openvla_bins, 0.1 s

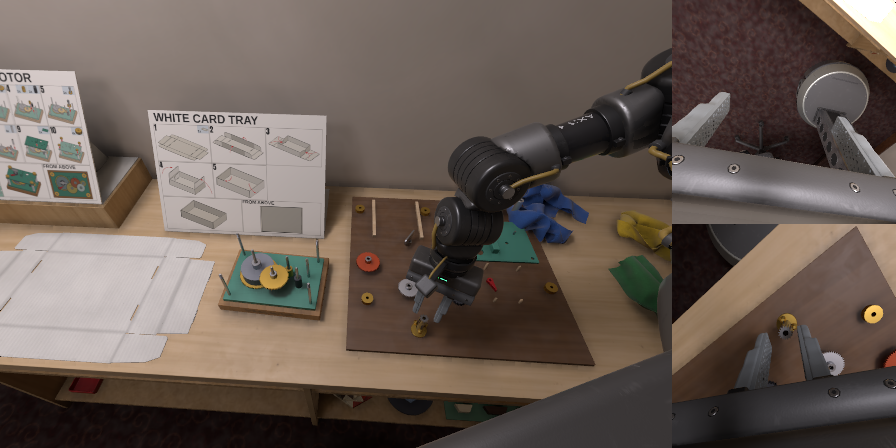R 171 160 600, -10 79 61, -88 -35 31, 29. L -510 208 268, 0 67 75, 96 -22 19, 110. Base. Head -17 48. Camera 651, 0 -67 -75

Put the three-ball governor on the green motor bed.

128 128 128 128 128 128 68 128 128 128 128 128 128 255 128 128 128 128 128
